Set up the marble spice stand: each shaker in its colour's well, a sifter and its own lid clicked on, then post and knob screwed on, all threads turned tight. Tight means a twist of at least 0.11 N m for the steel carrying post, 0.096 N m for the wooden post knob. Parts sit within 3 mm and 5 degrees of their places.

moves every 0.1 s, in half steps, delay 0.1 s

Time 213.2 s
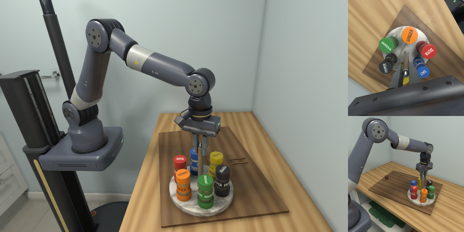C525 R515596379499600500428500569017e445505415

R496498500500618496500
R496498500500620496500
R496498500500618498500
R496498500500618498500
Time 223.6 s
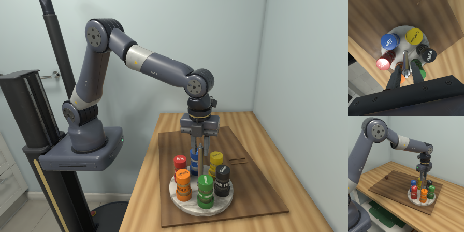C525 R515597379500600500599500489027e445504415

R498500500498382502500
R498498500498382500500
R498498500500382500500
R498498500500382502500
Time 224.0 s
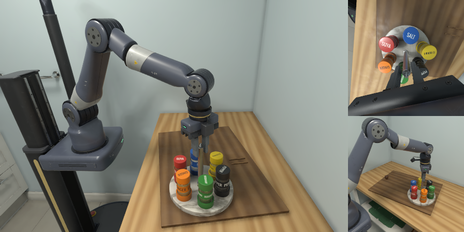C525 R515597379500600500571500571027e445504415

R498500500498382502500
R500500500498378500500
R498498500500380500500
R498498500500382502500
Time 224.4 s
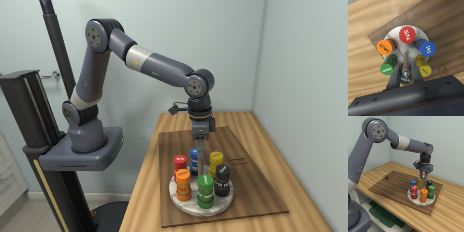C525 R515597379500600500489500599027e445505415

R498498502498382502500
R498498502498380500500
R498498500500382500500
R498500500500380500500
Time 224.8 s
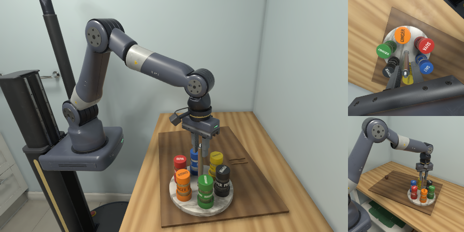C525 R515597379500600500416500554027e445505415

R498500500498382500500
R498498500498380500500
R498498500498382502500
R498498500498380502500
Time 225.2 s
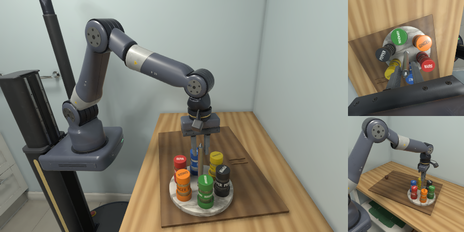C525 R515597379500600500405500469027e445505415

R498498502500390500500
R498498500500430500500
R498500500500474500500
hold
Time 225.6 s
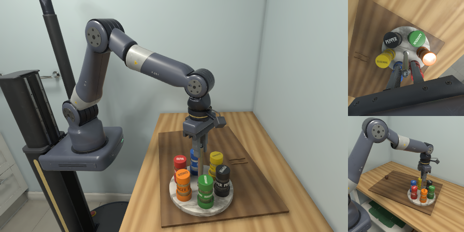C525 R515597379500600500434500425027e445505415

hold
R498498500500550498482
R498498500500600498500
R498498500502618500500
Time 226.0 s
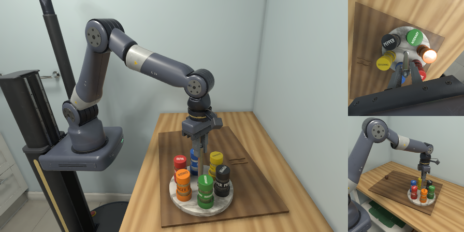C525 R515597379501600500412500453018e445504415

R498498500502618500500
R498498500502620498500
R498498500502620498500
R498498500502618498500
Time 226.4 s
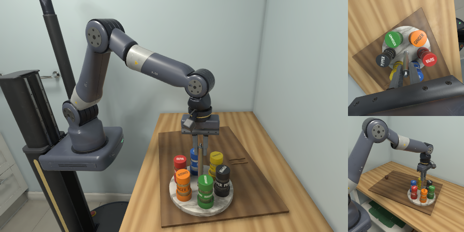C525 R515597379500600500408500540017e445505415

R498498500502618498500
R498498500500620498500
R498498500500620496500
R498498500500616496500
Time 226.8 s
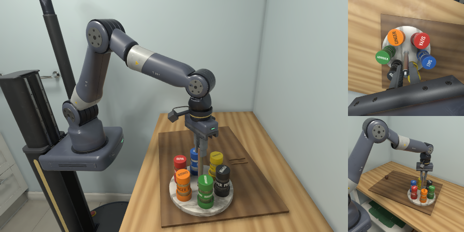C525 R515597379499600500472500596017e445505415

R498498500500620496500
R496498500500618498500
R496498500500620498500
R496498500500620498500
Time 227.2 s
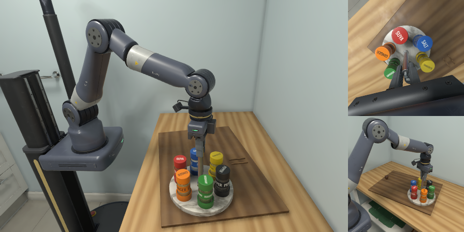C525 R515597379500600500558500582017e445505415

R498498500500620498500
R498498500500620498500
R498498500500618498500
R498498500500620496500
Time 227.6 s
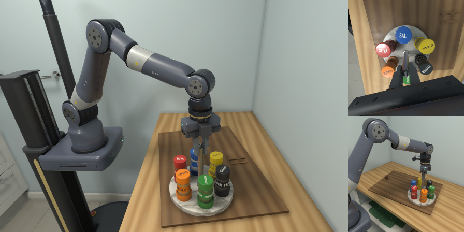C525 R515597379499600500600501506017e446505415

R498498500500620496500
R498498500500618498500
R498498500500618498500
R498498500500618496500
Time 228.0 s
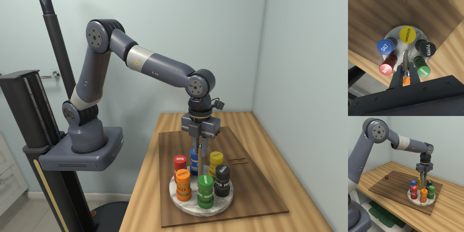C525 R515597379499600500568501426017e446505415

R498498500500620496500
R498498500500618498500
R498498500500612498500
R498498500500568498500
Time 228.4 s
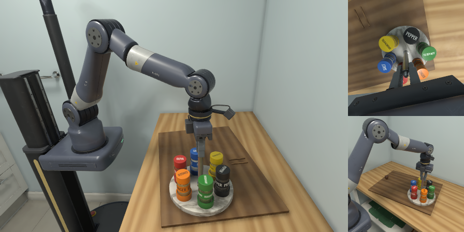C525 R515597379499600500487500401017e445505415

R498498500498526498500
hold
hold
R498498500498450498510
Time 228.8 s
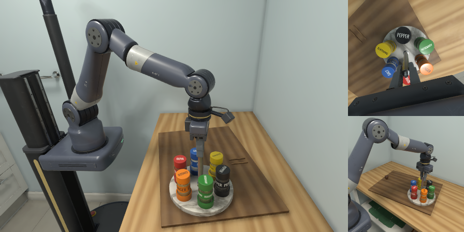C525 R515597379500600500475500403017e445505415

R498498500498400500500
R498500500498382500500
R498500500500382500500
R498498500500382500500
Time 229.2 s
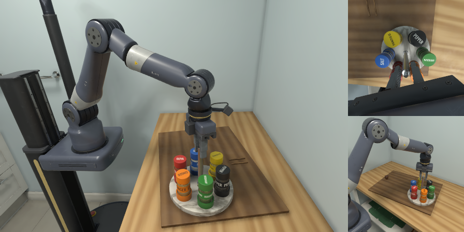C525 R515597379500600500554500416027e445505415

R498498500498382500500
R498500502498382500500
R498500502498382502500
R498498500500382502500
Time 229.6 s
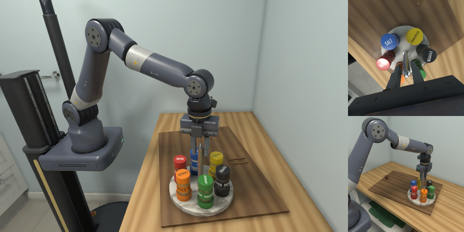C525 R515597379500600500599500489027e445504415

R498498500500382502500
R498498500500380500500
R500500500498380500500
R498498500498382500500
